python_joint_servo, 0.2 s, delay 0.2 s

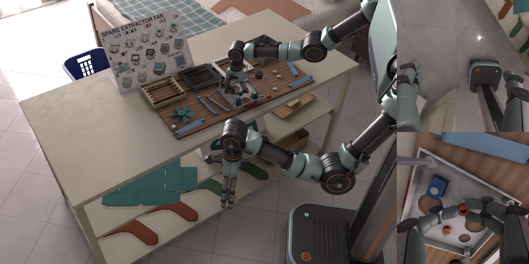R joints 33 9 47 7 -80 14, 581 -322 39, 2 -1 -100, 94 -35 2, 8, tips 0 -14 129, 12 11 131, -12 10 131. L joints 21 14 94 15 -115 91, 512 318 193, 0 0 -100, 0 -100 0, 126, tips 0 75 145, 12 -74 147, -12 -74 147. Torso joints 853. Base. Camera 443 1077 1214, 15 -68 -71, -98 -20 -2
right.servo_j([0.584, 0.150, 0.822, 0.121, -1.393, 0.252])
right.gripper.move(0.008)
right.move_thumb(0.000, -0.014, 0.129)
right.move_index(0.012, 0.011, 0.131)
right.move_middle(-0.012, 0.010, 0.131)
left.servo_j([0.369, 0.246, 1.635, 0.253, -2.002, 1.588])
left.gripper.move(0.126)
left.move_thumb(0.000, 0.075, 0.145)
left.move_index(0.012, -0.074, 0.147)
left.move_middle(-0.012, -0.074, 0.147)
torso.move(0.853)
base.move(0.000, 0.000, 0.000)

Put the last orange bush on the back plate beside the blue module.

right.servo_j([0.602, 0.147, 0.758, 0.119, -1.347, 0.246])
right.gripper.move(0.000)
right.move_thumb(0.000, -0.012, 0.128)
right.move_index(0.012, 0.008, 0.129)
right.move_middle(-0.012, 0.008, 0.129)
